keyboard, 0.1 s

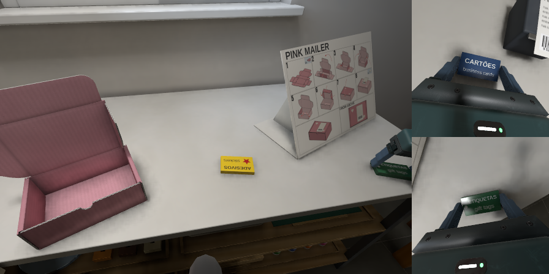R 504 396 355, 4 97 26, 97 2 -23, 84. L -603 396 511, -15 78 60, 97 0 24, 89. Base. Head 0 40. Camera 420, 0 64 77, 100 0 0

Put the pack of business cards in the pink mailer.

R> a1 r14 s2 x6 L> d3 r22 s4 x6
